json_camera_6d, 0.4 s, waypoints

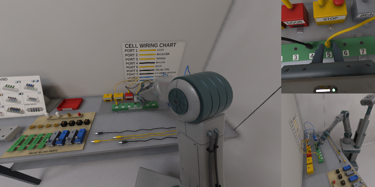R 6 65 758, -5 27 96, 100 -6 6, 23. Base. Head 14 37. Camera 579, 0 -79 -61
{"arm": {"position": [0.006, 0.065, 0.758], "rotation": [-0.077, -0.962, 0.263, 0.996, -0.062, 0.064], "gripper": 0.023}, "base": [0.000, 0.000, 0.000], "head": [0.251, 0.652]}

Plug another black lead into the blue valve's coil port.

{"arm": {"position": [0.018, 0.032, 0.634], "rotation": [-0.401, -0.795, 0.455, 0.914, -0.378, 0.146], "gripper": 0.023}, "base": [0.000, 0.000, 0.000], "head": [0.250, 0.653]}
